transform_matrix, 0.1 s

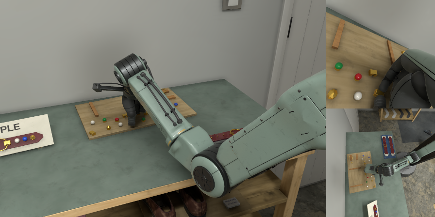R 737 -58 864, 0 0 -100, 74 -68 0, 1, tips 22 41 129, 24 69 130, 8 53 83, -13 49 74. Base. Camera -10 431 1393, 68 -56 -48, -64 -77 -1
matrix: 0.678 0.735 -0.002 0.737 0.735 -0.678 0.001 -0.058 -0.001 -0.002 -1.000 0.864; gripper: 0.001; thumb: 0.022 0.041 0.129; index: 0.024 0.069 0.130; middle: 0.008 0.053 0.083; ring: -0.013 0.049 0.074
base: 0.000 0.000 0.000

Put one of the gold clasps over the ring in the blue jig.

matrix: 0.658 0.753 -0.002 0.724 0.753 -0.658 0.000 -0.069 -0.001 -0.002 -1.000 0.881; gripper: 0.000; thumb: 0.022 0.043 0.127; index: 0.024 0.067 0.130; middle: 0.008 0.053 0.084; ring: -0.013 0.049 0.075
